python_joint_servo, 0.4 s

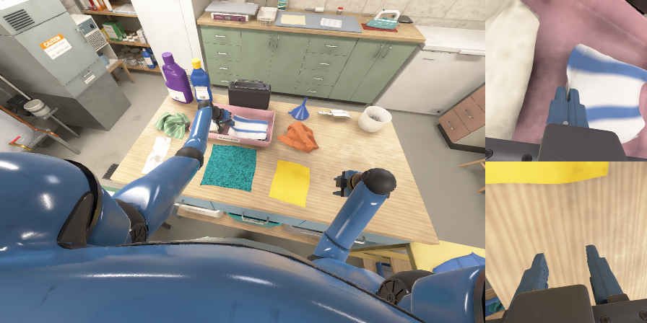R joints 19 2 132 7 -115 -106, 442 -317 106, 34 0 -94, 94 1 34, 48. L joints 10 44 45 32 -69 -8, 767 224 37, 44 -42 -79, 2 -88 48, 3. Torso joints 721. Base. Camera 98 15 733, 52 11 -85, 21 -98 0
right.servo_j([0.339, 0.033, 2.300, 0.122, -2.004, -1.849])
right.gripper.move(0.048)
left.servo_j([0.171, 0.775, 0.793, 0.554, -1.198, -0.137])
left.gripper.move(0.003)
torso.move(0.721)
base.move(0.000, 0.000, 0.000)

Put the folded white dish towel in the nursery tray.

left.servo_j([0.195, 0.807, 0.702, 0.624, -1.180, -0.189])
left.gripper.move(0.000)
